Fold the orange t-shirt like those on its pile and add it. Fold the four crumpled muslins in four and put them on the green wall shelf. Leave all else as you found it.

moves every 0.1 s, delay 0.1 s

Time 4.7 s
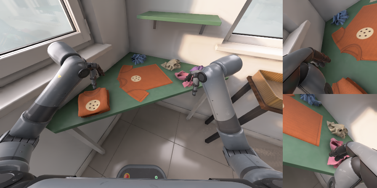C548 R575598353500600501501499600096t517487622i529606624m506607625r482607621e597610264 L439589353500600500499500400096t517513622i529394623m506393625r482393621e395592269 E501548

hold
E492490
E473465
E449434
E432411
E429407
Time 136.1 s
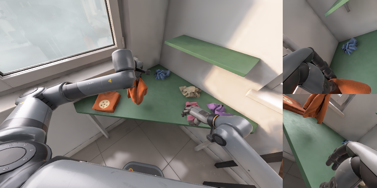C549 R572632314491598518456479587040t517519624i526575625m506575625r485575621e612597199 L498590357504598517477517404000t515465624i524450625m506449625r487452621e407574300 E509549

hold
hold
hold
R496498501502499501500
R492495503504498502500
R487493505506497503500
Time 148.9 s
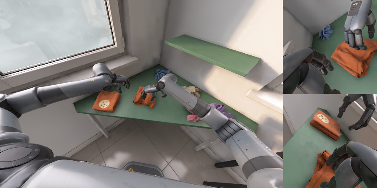C549 R514641360499600500405500532038t517520624i526574625m506574625r485574621e588595282 L471622363500600500438500421046t517484624i526422625m506421624r485422621e390566284 E509549

R498521502
R499520500
R500516500
R500512500
R500506500500499500500
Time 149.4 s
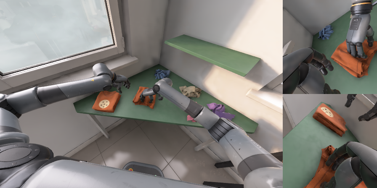C549 R513651361500600500405500532038t517520624i526574625m506574625r485574621e585598281 L471622363500600500438500421046t517484624i526422625m506421624r485422621e390566284 E509549

hold
hold
hold
Rt500505500i499495500m500495500r500495500
hold
Rt500505500i499494500m500495500r500494500
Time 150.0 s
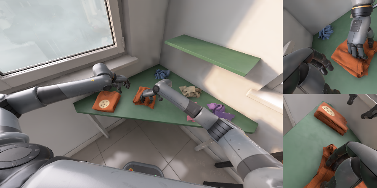C549 R513652361500600500405500531031t517523624i526570625m506570625r485571621e585598281 L471622363500600500438500421046t517484624i526422625m506421624r485422621e390566284 E509549

Rt500504500i499494500m500495500r500494500
Rt500504500i499494500m500495500r501494500
Rt500504500i499494500m500495500r501494500
Rt500505500i499494500m500495500r501494500
Rt500505500i499494500m500495500r501494500
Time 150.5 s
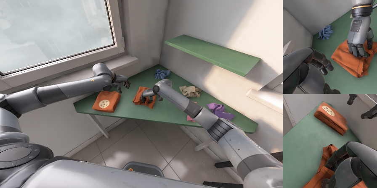C549 R513652361500600500405500531018t517528624i525562625m506563625r486563621e585598281 L471622363500600500438500421046t517484624i526422625m506421624r485422621e390566284 E509549

Rt500505500i499494500m500495500r501494499
Rt500505500i499493500m500495500r501493499
Rt500506500i499493500m500494500r501494500
Rt500506499i499493499m500494499r500495500
Rt500507499i499493498m500494499r500494500
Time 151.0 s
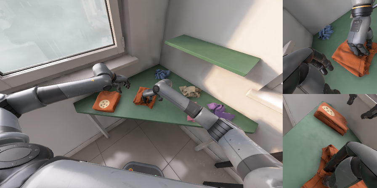C549 R513652361500600500405500531006t517533624i524553626m506556625r487554622e585598281 L471622363500600500438500421046t517484624i526422625m506421624r485422621e390566284 E509549

Rt500503499m500493499r501494499
Rr500494499
Rm500493499
Rt501511497m500497498
Rt502522493i499490496m500495496
Rt504532488i499484493m500492495
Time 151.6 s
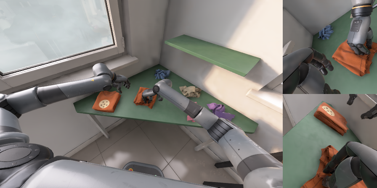C549 R513652361500600500405500531003t516533624i524551625m506553625r487548621e585598281 L471622363500600500438500421046t517484624i526422625m506421624r485422621e390566284 E509549

Rt504533486i499483492m500490495
Rm500490495
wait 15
R500498500
R500496500
R501493500501501501500
R502491499
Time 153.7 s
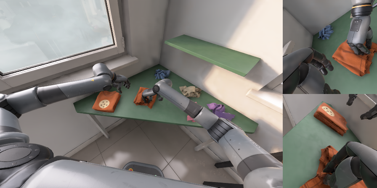C549 R513651361500600500405500531001t516534624i524551625m506554625r487549621e585597281 L471622363500600500438500421046t517484624i526422625m506421624r485422621e390566284 E509549

R503490498501500502500
R504490498501500503500
R505491498501500504500
R506492499501500504500
R507494499502500505500
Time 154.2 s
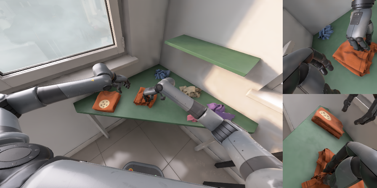C549 R515646360495600502405494532001t516534624i524551625m506554626r487549621e589598279 L471622363500600500438500421046t517484624i526422625m506421624r485422621e390566284 E509549

R508496498502500505500
R507497498501500504500
R505498498501500503500
R503499499
hold
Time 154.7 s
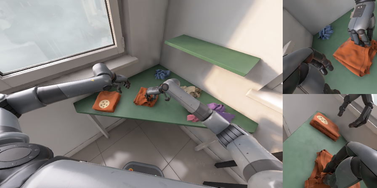C549 R518644360487599505406486531001t516535624i524551625m506554626r487549621e593599275 L471622363500600500438500421046t517484624i526422625m506421624r485422621e390566284 E509549

hold
Rt505531487
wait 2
R502501499500500502500i499482492
R504501499501500504500
R506503499502500507500
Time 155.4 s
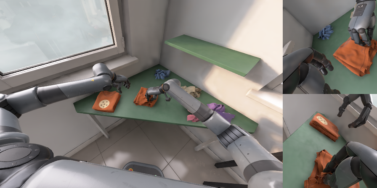C549 R518644360485599505406485531001t516535624i524551625m506554626r487549621e593599274 L471622363500600500438500421046t517484624i526422625m506421624r485422621e390566284 E509549

R508504499503500509500
R510506498503501510500
R510507498504501512500
R509509498504500513500
R508510498504500513500
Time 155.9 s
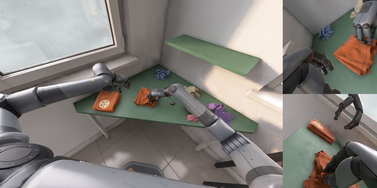C549 R522647359467594511411465530001t516535624i524551625m506554626r487549621e595605267 L471622363500600500438500421046t517484624i526422625m506421624r485422621e390566284 E509549

R506510499504500511500
R505510499503500510500m500488494
R503507499503500508500
R502506499502500505500
R501503500501500503500
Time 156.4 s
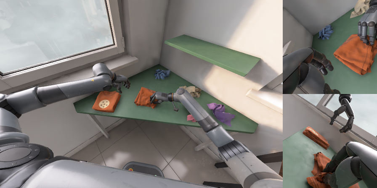C549 R525652359451586517419448527001t516536624i524552625m506554626r487549621e592609263 L471622363500600500438500421046t517484624i526422625m506421624r485422621e390566284 E509549

hold
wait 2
R501500500t505528488i499483492m500490494r500500499
Rt503515494i500494497m500498497r499507500
R501499500t502499499i501509500m500508498r499516502
R502499500t501491500i501513500m500510498r499512500
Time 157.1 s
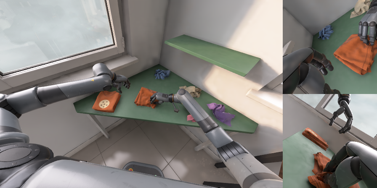C549 R525652359450585517420447527003t516537623i524554625m506558625r487556622e592609263 L471622363500600500438500421046t517484624i526422625m506421624r485422621e390566284 E509549

R502499500t501489501i501516500m500510499
R501499500t500490501i501510499r499505499
R501499500500499499500t500496500i500503499m500502500
R501499500t500499500
R501499500500500500500t500501500m500499500
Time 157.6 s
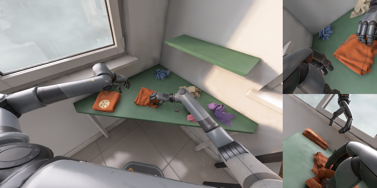C549 R526652359450585516419448526025t517526623i525567624m506567624r486566621e593609263 L471622363500600500438500421046t517484624i526422625m506421624r485422621e390566284 E509549

hold
hold
hold
R504497499t500494500i501506500m500506500r499507500
R508494498499501499500t500491500i501509500m500509500r499510500
R513490496499502498500
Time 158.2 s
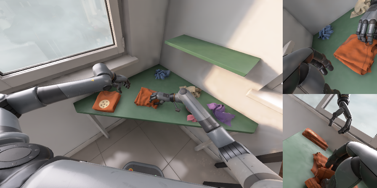C549 R528650358450585516419448528033t517523624i526572624m506571624r485572621e594609262 L471622363500600500438500421046t517484624i526422625m506421624r485422621e390566284 E509549

R517487496499503497500t500495500
R519484496499506496500
R517481496498508495500
R515482495497510494500
R514482496496513493500
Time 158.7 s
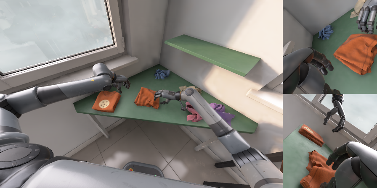C549 R537641357460590519419456539042t517518624i526576624m506575624r485576621e604605255 L471622363500600500438500421046t517484624i526422625m506421624r485422621e390566284 E509549

R512483496496514493500
R511484497496514494500
R510485497496513495500e512491492
R510487497496513495500
R510488496496513495500
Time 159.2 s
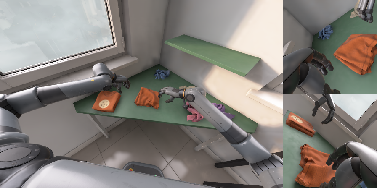C549 R544633355475595521428468562042t517518624i526576624m506576624r485576621e611600250 L471622363500600500438500421046t517484624i526422625m506421624r485422621e390566284 E509549

R509489496496513495500
R508489496496512495500
R508490496495512496500
R507492496495511496500
R505494497496510497500
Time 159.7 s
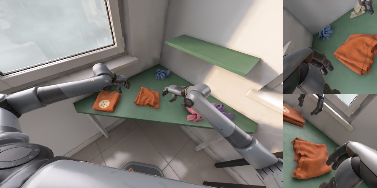C549 R549628352488598517442479579042t517518624i526576624m506576624r485576621e612601248 L471622363500600500438500421046t517484624i526422625m506421624r485422621e390566284 E509549

R503496498497507498500
R502497498498505498500
hold
hold
hold
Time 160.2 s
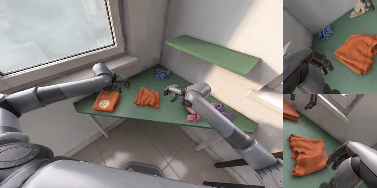C549 R550627352491599515448483584042t517518624i526576624m506576624r485576621e611601248 L471622363500600500438500421046t517484624i526422625m506421624r485422621e390566284 E509549

B502500505
B508500518
L499500500 B517501537
R498501502 B524501554
L497503503 B528502561
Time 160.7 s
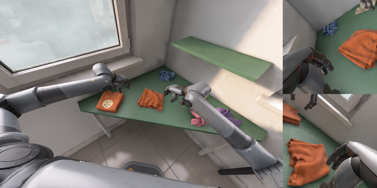C549 R550626352491598515448483584042t517518624i526576624m506576624r485576621e611601249 L470622363500600501438500421046t517484624i526422625m506421624r485422621e389566284 E509549

R498501502 B529502560
B525501553
B518501537
B510500520
L502498498
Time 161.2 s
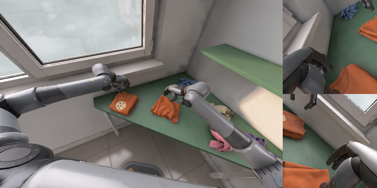C549 R550627352492599514448483584042t517518624i526576624m506576624r485576621e611601248 L471622363500600500438500421046t517484624i526422625m506421624r485422621e390565283 E509549

R502499498
R502499498
hold
hold
hold
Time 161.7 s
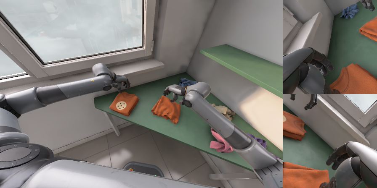C549 R550627352491599515448483584042t517518624i526576624m506576624r485576621e611601248 L471622363500600500438500421046t517484624i526422625m506421624r485422621e390566284 E509549

hold
hold
E492501
E477504
E464507
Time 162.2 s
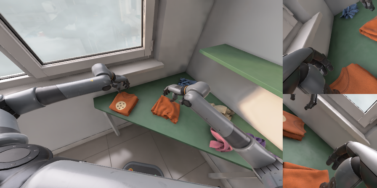C549 R546626353491599514446483582042t517518624i526576624m506576624r485576621e611601251 L467622362500600500441500420046t517484624i526422625m506421624r485422621e388565280 E507549

E466507
hold
hold
hold
hold
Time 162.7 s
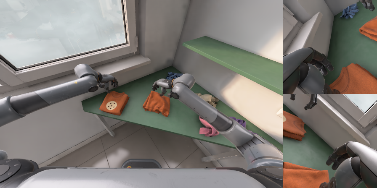C551 R531626358489599513436483575042t517518624i526576624m506576624r485576621e607601264 L451621357500600500450500413046t517484624i526422625m506421624r485422621e383565267 E500550

L501500500
hold
R501500500 Lt500499500i500501500m500502500r500501500
R502500499500502500500t500499500i500501500m500501500 L504500500500501500500
R504500498500505500500 L511500501500502500500
R507499498500508500500m500501500 L520500501500503500500
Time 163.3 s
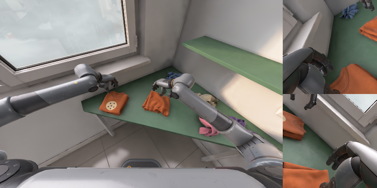C551 R532626357490599513438483577042t517517624i526576624m506576624r485576621e607601263 L453621357500600500450500414044t517484624i526423625m506423624r485423621e383566268 E500550

R511499498500512500500 L528500502500504500500
R513501497499515500500 L535500503500505500500
R514501496499516500500 L539500503500505500500
R514500497499516500500 L541501504499505500500
R513500498498516500500 L540502504499505499500
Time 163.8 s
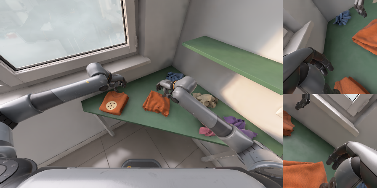C551 R538626356493599515459484590043t517517624i526577624m506577624r485576621e606605257 L470622359500600500443500418044t517484624i526423625m506423624r485423621e392573279 E500550

R512501499497515500500 L539502505499506499500
R511502499497514500500 L537502505499505499500
R509501499497513500500 L535503506499505499500
R509501500497512501500 L534503506499504499500e523503519
R509501501497511501500 L533503506499504499500
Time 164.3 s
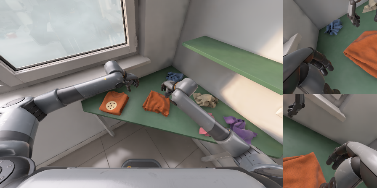C551 R544627355495599511484488598043t517517624i526577624m506577624r485576621e603608256 L490623362502600497435499424044t517484624i526423625m506423624r485423621e405577290 E500550

R509502501497510501500 L532503507499504499500
R508502502496509501500 L530504507498504499500
R507503502496508502500 L528505507498503500500
R506503503496508502500 L527506508498503500500
R505503503496507502500 L526505509498503499500
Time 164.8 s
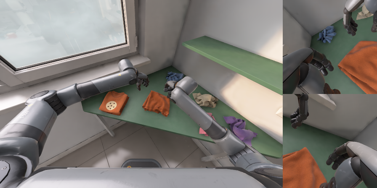C551 R549628356493600505502495600043t517517624i526577624m506577624r485576621e601610257 L507626366502600493430496429044t517484624i526423625m506423624r485423621e419578299 E500550

R505503504496505502500 L524505509498502499500
R504503504495504503500 L523506509497501499500
R504504505495504503500 L522507509497501500500
R504504506495503503500 L520508510498502500500
R503507507495502503500 L519510511497501500500
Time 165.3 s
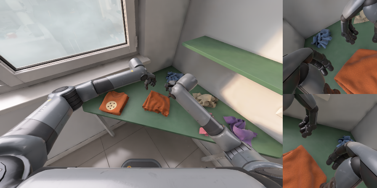C551 R551630358488599497511504599043t517517624i526577624m506577624r485576621e598610261 L519629371503599487427493432044t517484624i526423625m506423624r485423621e433578304 E500550

R502509509494501504500 L517512511496500501500
R502515512493500504500 L515516511494500502500
R502520515493500504500 L513520511493500503500
R501520514494500503500 L510518509494500504500
R501515511495500502500 L506514507496500503500
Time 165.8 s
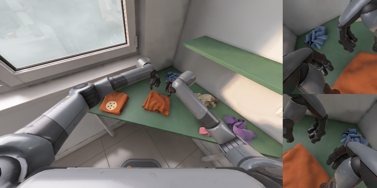C551 R552638364481597485512518598043t517517624i526577624m506577624r485576621e595609267 L528638377499597476427483434044t517484624i526423625m506423624r485423621e453576306 E500550

R500509506 L502508504498500502500
R499503502500500501500
L500500499
R500500499500500500500
hold
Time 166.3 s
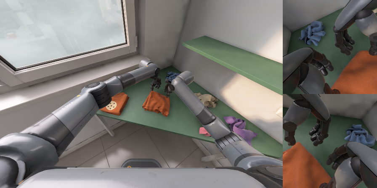C551 R552641366479596482511521597043t517517624i526577624m506577624r485576621e594609269 L529641378497596473427479434044t517484624i526423625m506423624r485423621e459576306 E500550

R501501500 L500501501
R501502500 L500503500
R501505500499500500500 L500505500499500500500
R500508500 L500508499
R500509500 L501510499499499501500
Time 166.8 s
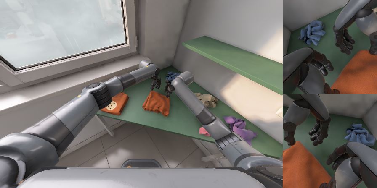C551 R552643366479596481511522597043t517517624i526577624m506577624r485576621e594609268 L529643378497596472428479434044t517484624i526423625m506423624r485423621e461576305 E500550

R501511499499500501500 L501512499
R502512499 L501512500
R502512499 L501512500499500500500
R501511499499500500500 L501512500499500501500
R500510499 L501510500499500501500
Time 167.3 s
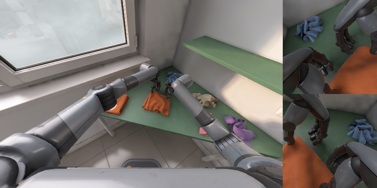C551 R553649366479596479511523597043t517517624i526577624m506577624r485576621e593610267 L529649378496595470428477434044t517484624i526423625m506423624r485423621e468576303 E500550

R500508500 L501508500
R500506500 L500505500e518492496
R500503499500500501500 L500503500e515492497
hold
hold
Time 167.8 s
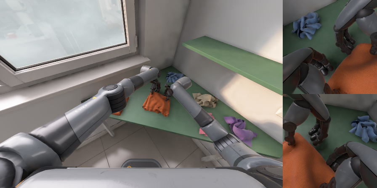C551 R553652365478595479511524596043t517517624i526577624m506577624r485576621e593611267 L530653377495595469428476435044t517484624i526423625m506423624r485423621e477573301 E500550

hold
Rt500501500r500499500 Li500501500
R500500500t500505500i500496500m500495500r500494500 Lt500495500i499505500m500505500r500505500
hold
Rt500505500i500496500r501494500 Li499505500m500505500r500505500
Rt500504500i500496500m500495500r501494500 Lt500496500i499506500m500505500r500505500
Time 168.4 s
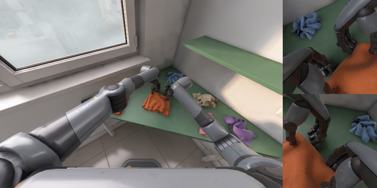C551 R553652366478595479511524596035t517521624i526573624m506572624r485571621e593611267 L530653377495595470428476435035t517479624i526428625m506428624r485427621e477573301 E500550

Rt500504500r501494500 Lt500496500i499506500m500505500r500505500
Rt500504500i500496500m500495500r501494500 Lt500496500i499506500m500505500r500505500
Rt500505500i500496500m500495500r501494500 Lt500496500i499506500m500505500r500505500
Rt500505500m500495500r501494500 Lt500495500i499506500m500505500r500505500
Rt500505500i500496500m500495500r501494499 Lt500495500i499506500m500505500r500505500
